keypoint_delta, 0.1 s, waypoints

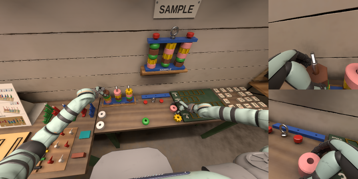R 309 614 361, -58 82 -1, -1 0 100, 62, tips 12 2 105, 18 76 106, 3 76 106. L -213 507 429, 47 82 32, 56 0 -83, 43, tips 13 -10 104, 18 -66 105, 3 -66 105. Base. Head -6 46. Camera 633, 0 74 67, 100 0 0

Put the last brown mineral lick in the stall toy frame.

R499501500499500506500500497t500503500i500498500m500497500 L500500500493500511509500488t500486499i500509499m500505500 B500500500 E502498
